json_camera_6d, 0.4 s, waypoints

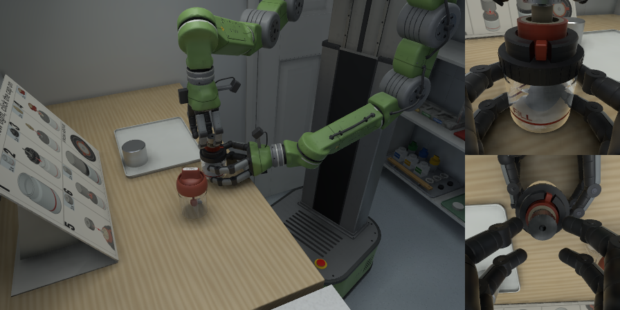R -66 -43 847, 2 82 58, 36 53 -77, 37, tips 19 -26 147, 18 27 147, -18 25 146, -18 -25 147. L -47 25 904, -99 15 6, -4 -57 82, 57, tips 18 35 145, 18 -39 147, -18 -39 147, -18 35 145. Base. Camera 571, -1 -82 -58
{"right": {"position": [-0.066, -0.043, 0.847], "rotation": [0.934, -0.220, 0.280, 0.356, 0.534, -0.767], "gripper": 0.037, "thumb": [0.019, -0.026, 0.147], "index": [0.018, 0.027, 0.147], "middle": [-0.018, 0.025, 0.146], "ring": [-0.018, -0.025, 0.147]}, "left": {"position": [-0.047, 0.025, 0.904], "rotation": [-0.152, -0.807, -0.571, -0.037, -0.573, 0.819], "gripper": 0.057, "thumb": [0.018, 0.035, 0.145], "index": [0.018, -0.039, 0.147], "middle": [-0.018, -0.039, 0.147], "ring": [-0.018, 0.035, 0.145]}, "base": [0.000, 0.000, 0.000]}

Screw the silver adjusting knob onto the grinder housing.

{"right": {"position": [-0.056, -0.037, 0.839], "rotation": [0.308, -0.552, 0.775, 0.951, 0.169, -0.258], "gripper": 0.037, "thumb": [0.019, -0.027, 0.147], "index": [0.018, 0.027, 0.147], "middle": [-0.018, 0.026, 0.146], "ring": [-0.018, -0.026, 0.147]}, "left": {"position": [-0.047, 0.025, 0.905], "rotation": [-0.150, -0.806, -0.573, -0.037, -0.575, 0.818], "gripper": 0.042, "thumb": [0.018, 0.003, 0.135], "index": [0.018, 0.008, 0.129], "middle": [-0.018, 0.008, 0.128], "ring": [-0.018, -0.009, 0.128]}, "base": [0.000, 0.000, 0.000]}
